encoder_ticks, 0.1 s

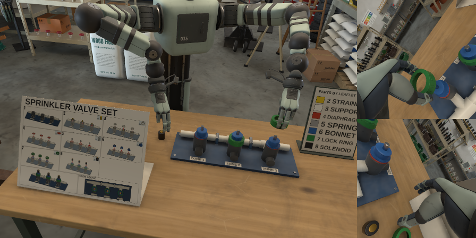R joints 114 49 49 134 58 40 -11, 428 -218 129, -1 -1 -100, 100 -6 0, 72, tips 12 -3 104, 20 81 105, 5 81 105, -9 34 56. L joints 106 36 66 83 39 -4 -73, 615 151 194, 1 -1 -100, -82 57 -1, 54, tips 13 -6 105, 20 -73 105, 5 -72 105, -8 -35 51. Torso joints 800. Base. Camera 1171 -449 707, -76 30 -58, 33 94 4
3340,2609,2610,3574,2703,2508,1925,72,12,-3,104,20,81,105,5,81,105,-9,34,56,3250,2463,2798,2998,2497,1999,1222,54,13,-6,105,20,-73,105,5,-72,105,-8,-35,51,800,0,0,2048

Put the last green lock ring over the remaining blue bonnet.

3360,2803,2561,3608,2617,2523,1692,72,13,-4,104,20,81,105,5,81,105,-9,34,56,3250,2463,2798,2999,2498,1999,1222,39,13,-11,105,20,-71,105,6,-67,105,-8,-35,51,800,0,0,2048
